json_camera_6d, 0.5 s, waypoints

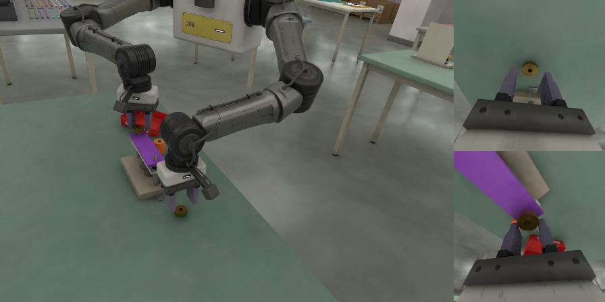R -238 -76 833, -10 83 55, -99 -6 -8, 32. L -106 111 703, -9 83 56, -85 22 -47, 43. Base. Camera 539, 9 -83 -55
{"right": {"position": [-0.238, -0.076, 0.833], "rotation": [0.030, 0.557, -0.830, -0.995, -0.065, -0.079], "gripper": 0.032}, "left": {"position": [-0.106, 0.111, 0.703], "rotation": [0.511, 0.519, -0.685, -0.854, 0.222, -0.470], "gripper": 0.043}, "base": [0.000, 0.000, 0.000]}

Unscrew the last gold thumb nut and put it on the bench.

{"right": {"position": [-0.238, -0.063, 0.813], "rotation": [0.030, 0.559, -0.828, -0.995, -0.064, -0.079], "gripper": 0.032}, "left": {"position": [-0.104, 0.111, 0.701], "rotation": [0.512, 0.518, -0.686, -0.854, 0.222, -0.470], "gripper": 0.043}, "base": [0.000, 0.000, 0.000]}
